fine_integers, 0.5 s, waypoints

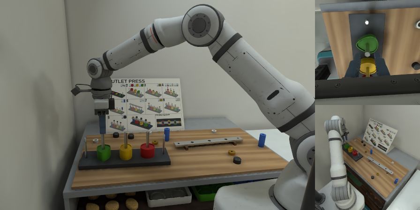R 475 500 151, 0 1 -100, 100 -2 0, 29. Base. Camera -292 488 469, 93 -24 -29, -24 -97 3
47464,49996,15113,-22375,-22024,-107,2855,0,0,0

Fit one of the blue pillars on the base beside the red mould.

51931,40162,16486,-25725,-18003,-44,4155,2,2,0
